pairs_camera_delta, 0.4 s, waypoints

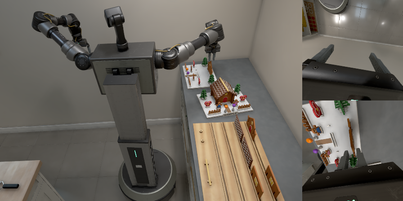R 497 -343 1807, 10 74 67, 99 -13 0, 24. L -547 -377 1768, 10 73 67, -99 1 14, 110. Base. Camera 1189, -10 -73 -67

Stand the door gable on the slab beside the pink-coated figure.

R: position x=+6 y=+24 z=-73 rotation rx=-2.7 ry=-21.0 rz=-19.1 | L: position x=+1 y=+0 z=-1 | base forward=+0 left=+0 turn_left=+0.0
